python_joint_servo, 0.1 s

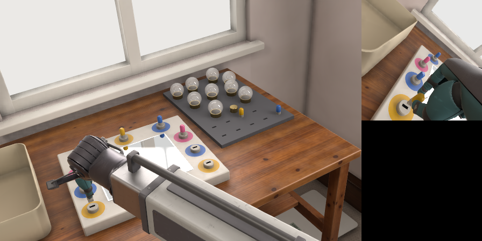R joints 0 95 62 -21 -58 33, 710 -43 881, 8 -4 -100, 89 -46 9, 0, tips 16 40 121, 15 65 123, 7 33 70, -8 29 64, -17 31 56. Torso joints 526. Base. Camera -6 374 1566, 57 -62 -54, -78 -62 -10
arm.servo_j([-0.004, 1.655, 0.062, -0.370, -1.015, 0.571])
arm.gripper.move(0.000)
arm.move_thumb(0.016, 0.040, 0.121)
arm.move_index(0.015, 0.065, 0.123)
arm.move_middle(0.007, 0.033, 0.070)
arm.move_ring(-0.008, 0.029, 0.064)
arm.move_little(-0.017, 0.031, 0.056)
torso.move(0.526)
base.move(0.000, 0.000, 0.000)

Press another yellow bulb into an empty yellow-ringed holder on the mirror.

arm.servo_j([-0.009, 1.636, 0.062, -0.376, -0.999, 0.583])
arm.move_thumb(0.017, 0.052, 0.116)
arm.move_index(0.017, 0.053, 0.120)
arm.move_middle(0.007, 0.032, 0.070)
arm.move_ring(-0.008, 0.029, 0.062)
arm.move_little(-0.016, 0.031, 0.057)
